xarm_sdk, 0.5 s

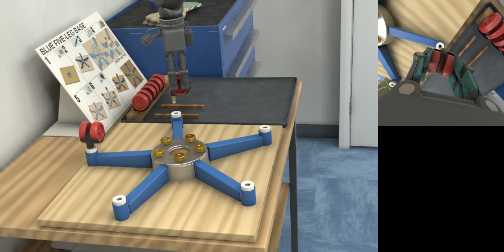R 772 -302 158, 0 -2 -100, 21 -98 2, 47. Base. Camera 481 1058 657, 18 -89 -42, -98 -15 -10
arm.set_servo_cartesian([772.4, -302.3, 158.3, 179.1, -0.1, 12.0])
arm.set_gripper_position(360)
base.move(0.0, 0.0, 0.0)

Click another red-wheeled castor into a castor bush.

arm.set_servo_cartesian([769.6, -294.4, 142.8, 179.4, 0.0, 12.0])
arm.set_gripper_position(286)
